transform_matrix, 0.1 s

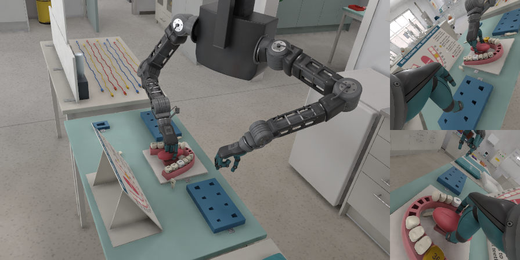R 369 -35 65, 0 1 -100, 49 87 1, 32, tips 15 14 124, 15 79 125, 7 44 65, -10 42 57. L 414 271 174, 1 0 -100, -50 86 0, 28, tips 15 -17 124, 15 -77 125, 6 -43 74, -10 -40 66. Base. Camera 1443 750 1082, -71 -44 -55, -58 81 9
right matrix: -0.874 0.487 0.001 0.369 0.487 0.874 0.006 -0.035 0.002 0.006 -1.000 0.065; gripper: 0.032; thumb: 0.015 0.014 0.124; index: 0.015 0.079 0.125; middle: 0.007 0.044 0.065; ring: -0.010 0.042 0.057
left matrix: -0.863 -0.505 0.008 0.414 -0.505 0.863 0.001 0.271 -0.007 -0.003 -1.000 0.174; gripper: 0.028; thumb: 0.015 -0.017 0.124; index: 0.015 -0.077 0.125; middle: 0.006 -0.043 0.074; ring: -0.010 -0.040 0.066
base: 0.000 0.000 0.000

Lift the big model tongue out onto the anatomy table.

right matrix: -0.874 0.487 0.001 0.370 0.487 0.874 0.006 -0.037 0.002 0.006 -1.000 0.094; gripper: 0.018; thumb: 0.016 0.030 0.122; index: 0.016 0.065 0.124; middle: 0.006 0.044 0.063; ring: -0.010 0.041 0.056
left matrix: -0.863 -0.505 0.007 0.414 -0.505 0.863 0.001 0.271 -0.007 -0.002 -1.000 0.174; ring: -0.010 -0.040 0.067
